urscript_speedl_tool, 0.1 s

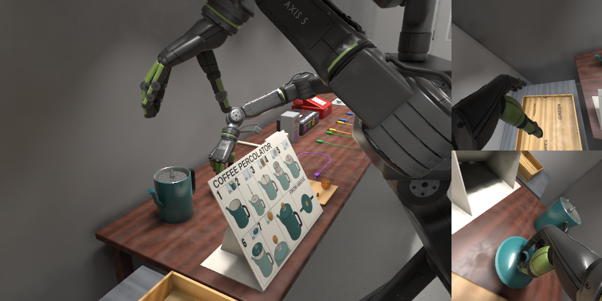R -21 595 1181, -1 100 0, -50 0 -86, 18, tips 15 21 125, 15 64 126, 6 44 67, -10 40 59, -21 39 53. L -64 157 570, 0 100 0, 100 0 -6, 96, tips 15 12 123, 21 -106 124, 4 -106 125, -13 -107 122, -28 -104 102. Base. Camera 1441, -1 38 92, 100 3 0

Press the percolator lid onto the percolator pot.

speedl(in_tool([-0.067, -0.027, -0.089, 0.00, 0.00, 0.09]), a=5) # right
rq_move(247) # right
set_thumb([0.000, 0.000, 0.000]) # right
set_index([0.000, 0.000, 0.000]) # right
set_middle([0.000, 0.001, -0.010]) # right
set_ring([0.001, 0.008, -0.014]) # right
set_little([0.000, 0.000, 0.000]) # right
speedl(in_tool([0.000, 0.000, 0.000, 0.00, 0.00, 0.00]), a=5) # left
rq_move(0) # left
set_thumb([0.000, 0.000, 0.000]) # left
set_index([0.000, 0.000, 0.000]) # left
set_middle([0.000, 0.000, 0.000]) # left
set_ring([0.000, 0.000, 0.000]) # left
set_little([0.000, 0.000, 0.000]) # left
set_base([0.000, 0.000, 0.00])
